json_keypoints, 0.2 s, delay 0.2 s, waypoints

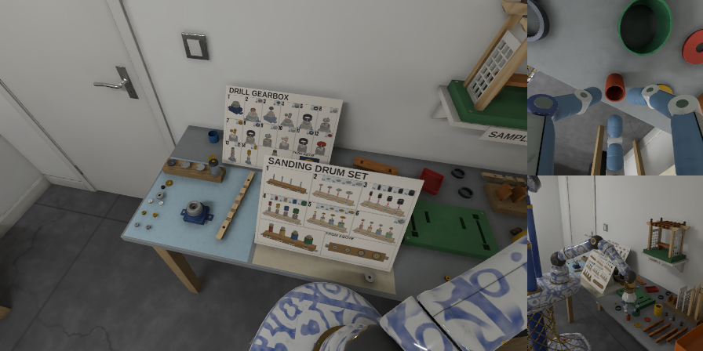R 313 -515 67, 0 -1 -100, 2 -100 1, 32, tips 0 -25 145, 20 12 144, -20 12 144. Base. Camera 14 166 780, 61 13 -78, 20 -98 0
{"arm": {"points": [313.5, -514.1, 187.4, 312.5, -489.1, 67.2, 313.3, -540.8, 67.5], "thumb": [0.0, -25.2, 144.8], "index": [20.4, 11.6, 144.1], "middle": [-19.7, 11.6, 144.3]}, "base": [0.0, 0.0, 0.000]}

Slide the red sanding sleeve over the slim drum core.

{"arm": {"points": [313.4, -514.0, 152.3, 312.3, -485.3, 32.1, 313.5, -545.1, 32.6], "thumb": [0.0, -28.5, 146.3], "index": [24.4, 13.6, 147.1], "middle": [-24.7, 13.9, 146.1]}, "base": [0.3, 0.0, 0.000]}
